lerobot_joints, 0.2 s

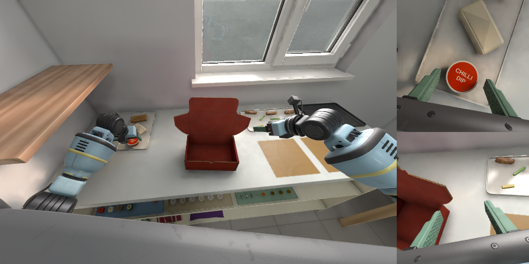R joints 62 53 -46 109 55 -58 18, 578 -241 191, 65 36 -67, 48 -88 -1, 75. L joints 44 33 -16 87 27 -87 27, 569 403 45, 38 11 -92, 27 -96 0, 78. Torso joints 483. Base. Head 5 46. Camera 138 7 586, 69 6 -72, 9 -100 0
{"right_j1.pos": 62.3, "right_j2.pos": 52.5, "right_j3.pos": -46.1, "right_j4.pos": 108.7, "right_j5.pos": 55.4, "right_j6.pos": -57.5, "right_j7.pos": 17.7, "right_grip.pos": 68, "left_j1.pos": 44.2, "left_j2.pos": 32.9, "left_j3.pos": -15.7, "left_j4.pos": 87.4, "left_j5.pos": 27.3, "left_j6.pos": -86.8, "left_j7.pos": 26.8, "left_grip.pos": 71, "t1.pos": 482.6, "forward.pos": 0.0, "left.pos": 0.0, "turn_left.pos": 0.0, "pan.pos": 4.9, "tilt.pos": 46.0}

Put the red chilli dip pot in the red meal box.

{"right_j1.pos": 62.3, "right_j2.pos": 52.5, "right_j3.pos": -46.1, "right_j4.pos": 108.7, "right_j5.pos": 55.4, "right_j6.pos": -57.5, "right_j7.pos": 17.7, "right_grip.pos": 68, "left_j1.pos": 44.0, "left_j2.pos": 32.1, "left_j3.pos": -16.2, "left_j4.pos": 84.9, "left_j5.pos": 26.6, "left_j6.pos": -84.3, "left_j7.pos": 26.2, "left_grip.pos": 67, "t1.pos": 482.7, "forward.pos": 0.0, "left.pos": 0.0, "turn_left.pos": 0.0, "pan.pos": 4.8, "tilt.pos": 45.9}
